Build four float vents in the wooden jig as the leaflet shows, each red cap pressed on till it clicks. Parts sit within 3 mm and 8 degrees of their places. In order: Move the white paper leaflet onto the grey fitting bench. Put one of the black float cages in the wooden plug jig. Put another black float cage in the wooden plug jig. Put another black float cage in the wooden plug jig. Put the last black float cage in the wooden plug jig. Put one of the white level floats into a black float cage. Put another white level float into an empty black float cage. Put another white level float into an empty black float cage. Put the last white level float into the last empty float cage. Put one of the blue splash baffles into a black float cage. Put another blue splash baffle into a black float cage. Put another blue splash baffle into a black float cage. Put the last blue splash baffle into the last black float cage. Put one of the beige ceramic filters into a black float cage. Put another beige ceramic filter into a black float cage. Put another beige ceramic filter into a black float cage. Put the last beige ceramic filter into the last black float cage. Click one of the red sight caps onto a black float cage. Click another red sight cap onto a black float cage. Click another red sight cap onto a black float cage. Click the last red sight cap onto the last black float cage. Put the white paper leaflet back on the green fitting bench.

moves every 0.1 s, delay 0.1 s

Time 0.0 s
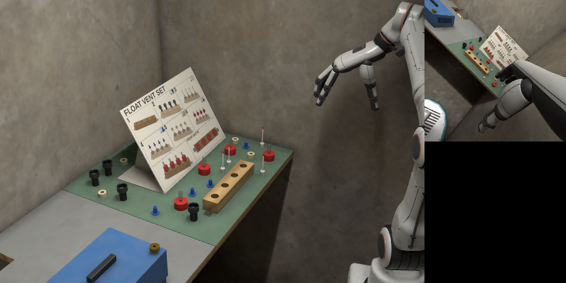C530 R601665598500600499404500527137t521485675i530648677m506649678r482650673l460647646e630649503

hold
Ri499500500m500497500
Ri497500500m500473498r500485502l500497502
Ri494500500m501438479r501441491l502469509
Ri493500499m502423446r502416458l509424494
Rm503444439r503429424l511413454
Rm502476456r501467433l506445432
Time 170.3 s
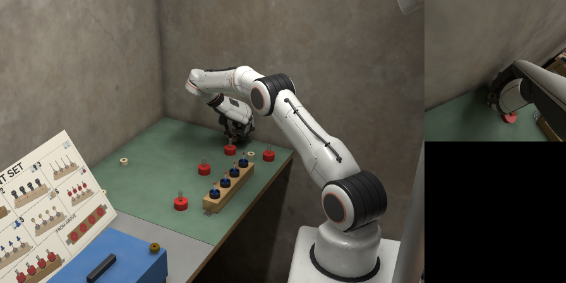C530 R520727665498598520599500512018t521545677i533584679m509585679r486558586l469557578e541634556

R503465459500497500500t500506499m500498499r499501499l501500499
R502474452499497500500t500507498r499501498l501500498
R501480449499497499500m500497498l501501498
R500483448499497499500r500501498l500501498
R498486446499497499500
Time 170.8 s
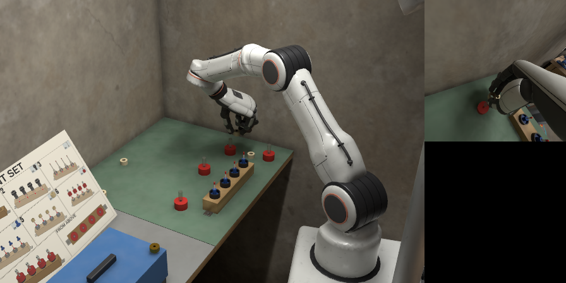C530 R521712644496598520598500517018t521546677i533585679m509585678r486559584l470557577e545612540

R496488445499497500500
R494491445499496500500
R493492446498496499500
R491493447498497499500
R489494446499497500500
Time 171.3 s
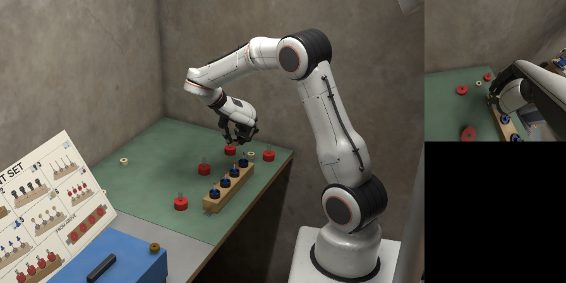C530 R518706615495598520597500525018t521546677i533584679m509585678r486560583l469558576e552597521

R487496447499496500500
R486496447498496500500
R484498448498497500500
R482499449499497500500
R480501451499497500500
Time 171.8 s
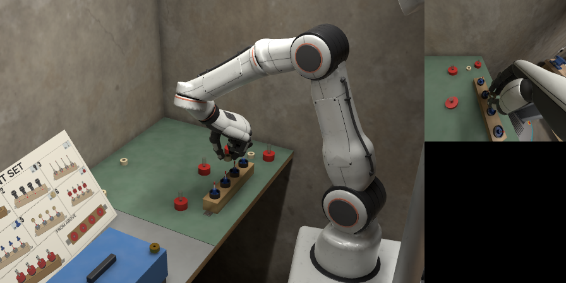C530 R510704587494598520595500531018t521546677i533584679m509585678r486560583l469558576e557591505

R480504454498498500500
R485508466498499500500
R490511480
R495508491
Rt501505499
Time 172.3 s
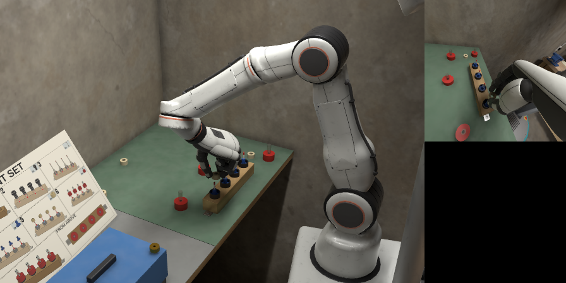C530 R501707566494598520594499534018t521546677i533584679m509585678r486560583l469558576e554590500

Rm499498500
Rr500500501l501499501
hold
Rt500504499i500498499m500497499r500499502
hold
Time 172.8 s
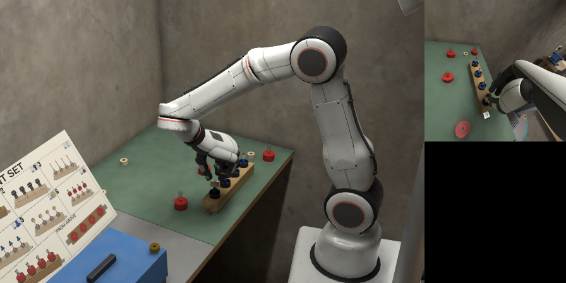C530 R501708566493598519594500534011t522550676i533582678m508583678r486559584l469557576e555590500

Rt499499501i501502500m501500500r500498510l501498508
Rt499499500i500501500m501500500r500498508
Rt499499501i500502501m500502501r500499507
Rt500498500i500502500m500503500l500500502
R499493500499500500500t500493500i500508500m500508500
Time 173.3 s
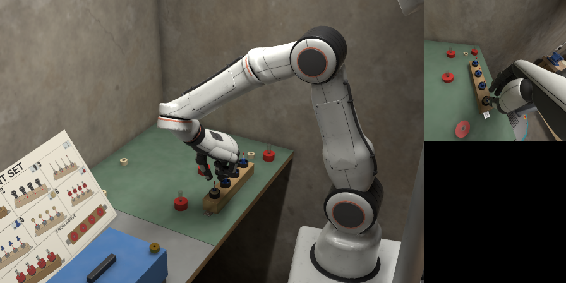C530 R501708566493598519594500534012t521550676i533583678m509583678r486557593l470555584e555590500

R497484501498500499500t500491500i500509500m500509500
R486478505495500498500
R472477510492500497500
R461484513491500496500
R457492514491500496500
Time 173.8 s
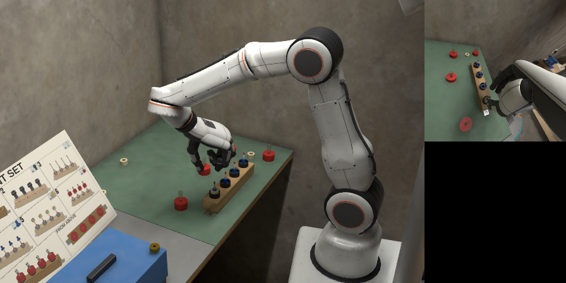C530 R492698568497599510594500534030t521541676i533592678m509592678r486557594l470555585e547594505

R466502511493500497500
R479509507495500499500
R491509503
R498503501
hold
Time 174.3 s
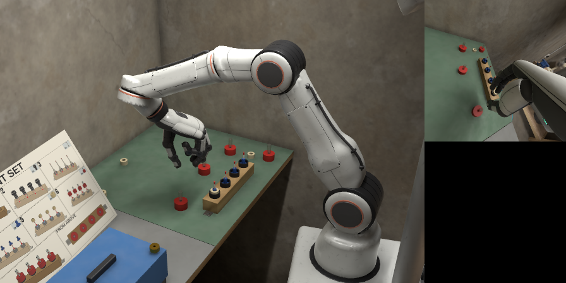C530 R479700572501600500594499534030t521541676i533592678m509592678r486557594l470555585e536602511

hold
hold
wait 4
R502500500
hold
hold
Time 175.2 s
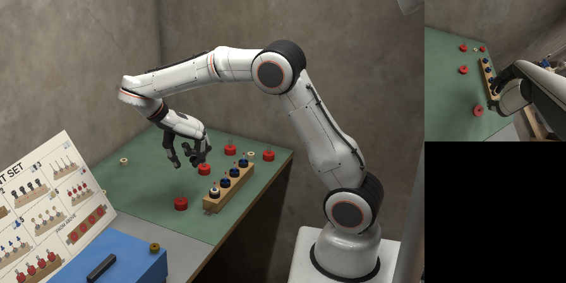C530 R479700572501600500594499534030t521541676i533592678m509592678r486557594l470555585e536601511

R499490500
R495481501
R482476505
R469479508
R461486510
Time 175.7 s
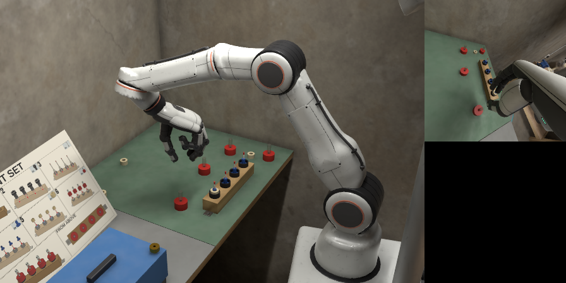C530 R474692574500600500594500534031t521541676i533592678m509592678r486557594l470555585e532605513

R460495510
R470504508
R482509505
R493507502500499501500
hold
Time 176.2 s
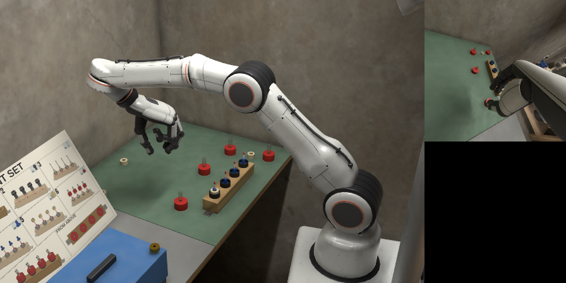C530 R458692578501600500594499534031t521541676i533592678m509592678r486557594l470555585e521616517

hold
hold
R501499500
hold
hold
R502490498
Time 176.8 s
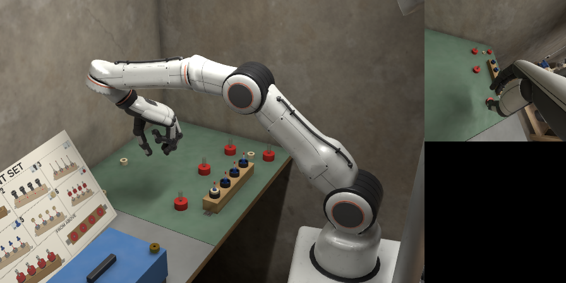C530 R458693578501600500594499534031t521541676i533592678m509592678r486557594l470555585e520616517

R505481494
R511476482
R518479471
R522485463
R523494463
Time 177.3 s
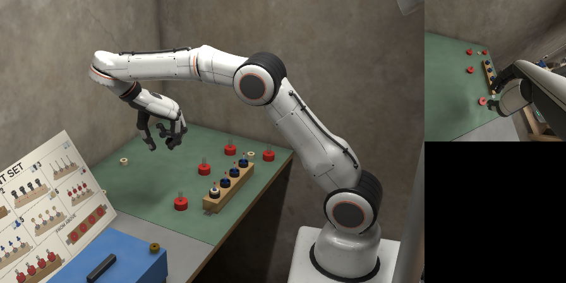C530 R463683569500600500594500535031t521541676i533592678m509592678r486557594l470555585e526609512

R517503472
R510509484
R505508493
hold
hold
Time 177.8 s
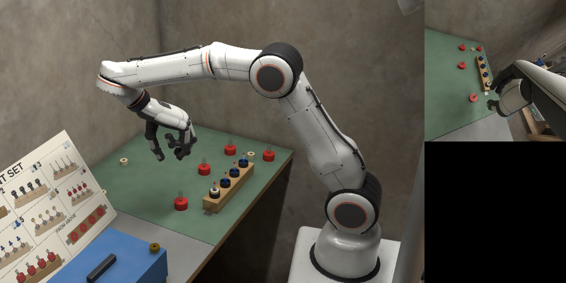C530 R469685559500600500594499534031t521541676i533592678m509592678r486557594l470555585e534601506

hold
hold
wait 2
R496494501500497500500t500498500i500502500m500502500
R491489504500493500500
R483491507500489500500
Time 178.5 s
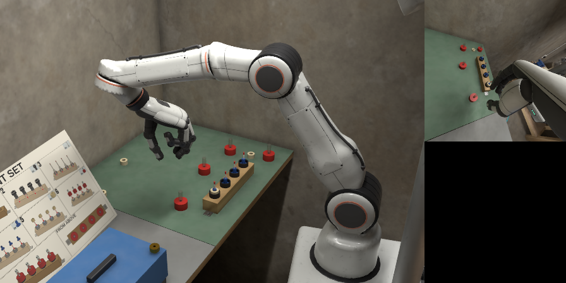C530 R467683559501600500592499539033t521540676i533594678m509594678r486557594l470555585e533602506

R477496509500486500500
R475499510501483500500
R476500510501482501500
R478501508500483501500
R480502508500483501500
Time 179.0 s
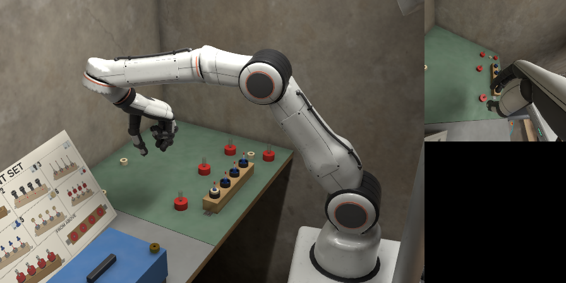C530 R455683564502600500578499562034t521539676i533594678m509594678r486557594l470555585e529605506

R481503508501482502500
R482503507501482502500
R483504507500482502500
R483504507500482501500
R484505507501483501500
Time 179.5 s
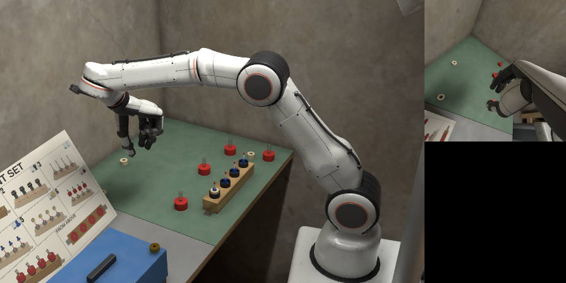C530 R444685568502600499553500585034t521539676i533594678m509594678r486557594l470555585e527606506

R485505506501483502500
R485506506500482502500
R485505507500482501500
R485506506500483501500
R486506506501483502500
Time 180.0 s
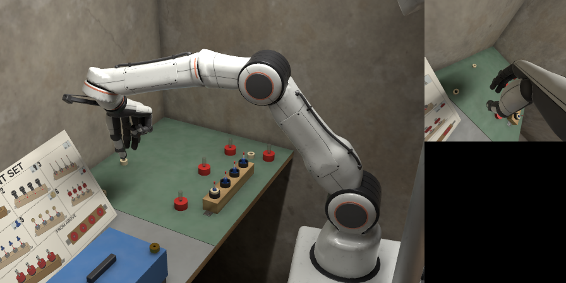C530 R435689572502600500523500597034t521539676i533594678m509594678r486557594l470555585e528605506

R486507506501483502500
R487508505500483502500
R486509505500482502500
R487508506500482502500
R487509506500483501500
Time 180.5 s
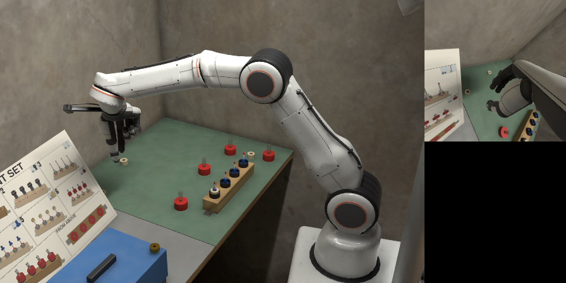C530 R426694575501600500486500599034t521539676i533594678m509594678r486557594l470555585e529605508

R487511505500483501500
R487512505500483502500
R488513506500482502500
R489514505500483502500
R489516504500483502500
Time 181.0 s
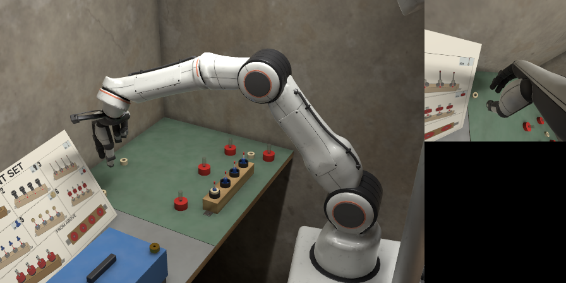C530 R419700578501600500457501590034t521539676i533594678m509594678r486557594l470555585e529606510

R490518504500482501500
R491519504500482501500
R492521504499483502500
R493523504499483502500
R494525504500484502500
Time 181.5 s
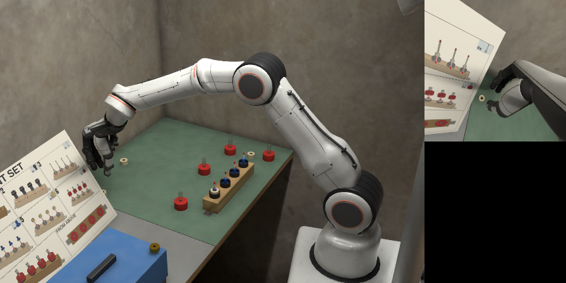C530 R413713580501600500428501569034t521539676i533594678m509594678r486557594l470555585e526611517

R496527503500485502500
R499524501500488501500
R501519500500492501500
R501510500
hold
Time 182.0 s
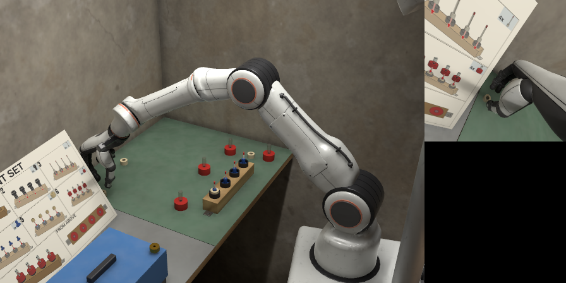C530 R411724581501600500416501554034t521539676i533594678m509594678r486557594l470555585e523616521

hold
hold
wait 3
R501505499
R502512499
R502517499
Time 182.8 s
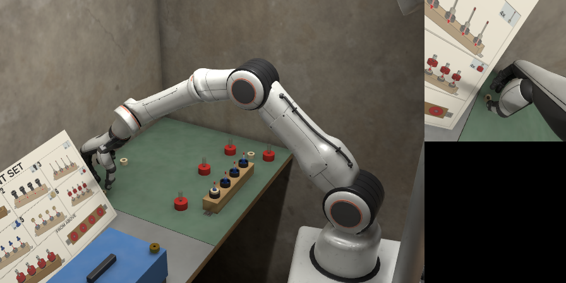C530 R412727581500600500416500554034t521539676i533594678m509594678r486557594l470555585e523616522

R501516500t500502500i500497500m500497500
R501512500t500508500i500492500m500491500
R501508500t500501500i500499500m500499500
R501503499t500505499i500498499m500498499r500500498l500501498
R501500499t500502500i500496500m500496500r499500500l501500500
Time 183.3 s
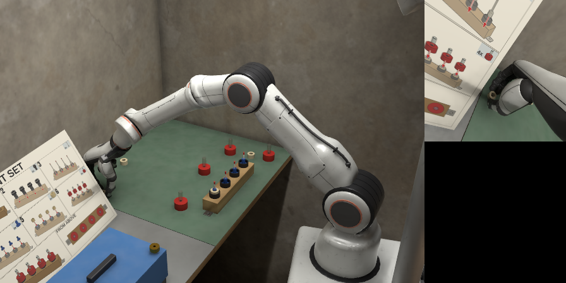C530 R412733581500600500416500554027t521543676i533590678m509591678r486557593l470555584e521619523

Ri500496500m500495500
R501499500t500502500i500496500m500495500r500500501l500500501
Rt500499500i500499500m500499500
Rt500504499i500498499m500498499r500500498l500500498
Rt500505499r500500496l501501496
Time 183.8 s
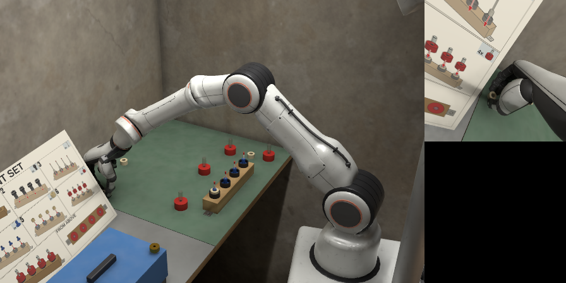C530 R412733581500600500416500554020t521544676i534586678m509586678r486557594l469556585e521619523

Rt500506499i500498499m500498499r500500496
R501497499r500500496l501501496
R502489499r500500496l501501497
R504478500500499501500m500497499r500501496l500501497
R514468500500498500500r500501496l500501497
